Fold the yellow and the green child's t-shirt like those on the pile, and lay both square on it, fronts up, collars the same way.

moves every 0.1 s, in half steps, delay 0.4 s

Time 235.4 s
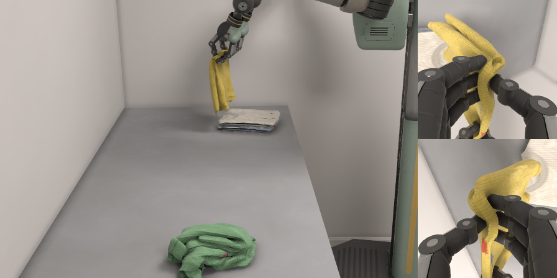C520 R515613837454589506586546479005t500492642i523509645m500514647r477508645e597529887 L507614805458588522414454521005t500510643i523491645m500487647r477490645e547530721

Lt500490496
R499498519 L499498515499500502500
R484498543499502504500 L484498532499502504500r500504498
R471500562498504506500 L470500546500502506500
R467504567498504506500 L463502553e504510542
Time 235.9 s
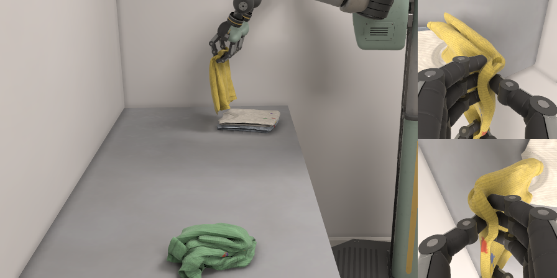C520 R515613837454589506586546479005t500492642i523509645m500514647r477508645e597529887 L508614806458588522414454521005t500510643i523491645m500487647r477490645e547530722

R468510563500502504500 L465506555500500506500r500504499e504512542
R468518558500502504500 L464510551502500507500
R468526550500502506500 L467520543502500507500
R474536541500502504500 L471532532m500509497
R503502514497500501500 L503500514
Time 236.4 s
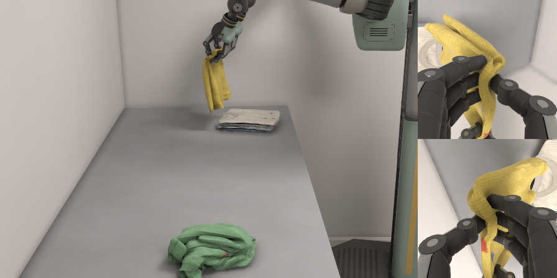C520 R506613845451587507585549479005t500492642i523509645m500514647r477508645e599532889 L499615813456587523415452521005t500509643i523491645m500487647r477491645e548532732

Rm500491497 L517484506498500499500
hold
hold
hold
L504498512
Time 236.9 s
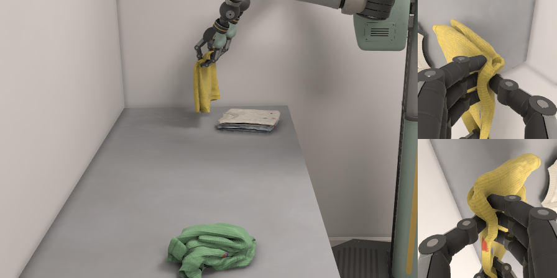C520 R501616850449586507583551479005t500492642i523509645m500514647r477508645e598534889 L494617818453585524417448521005t500510643i523491645m500487647r477491645e548535736

hold
hold
Re490478481
Re489456472
R502500511
